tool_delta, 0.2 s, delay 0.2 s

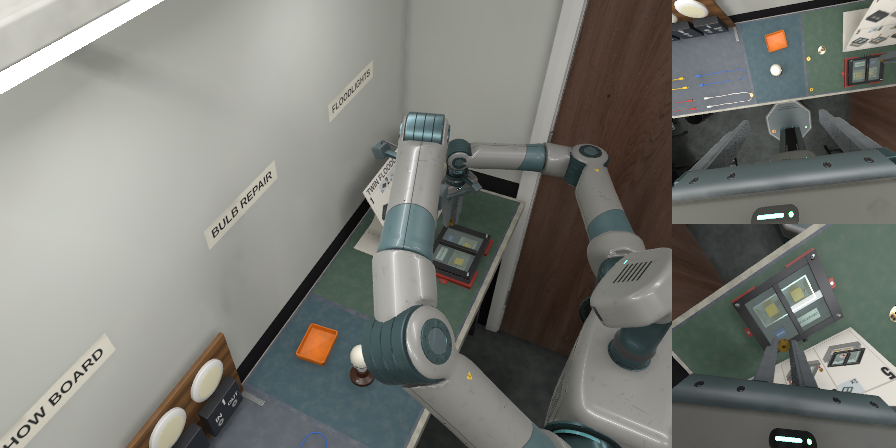R 291 1221 1221, 0 100 -1, -93 0 -38, 21. L 112 781 717, 0 100 0, 49 0 87, 128. Base. Camera 1329, -4 71 71, 100 6 0

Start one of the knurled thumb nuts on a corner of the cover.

R455473504501499463492 L500500500 B500500500
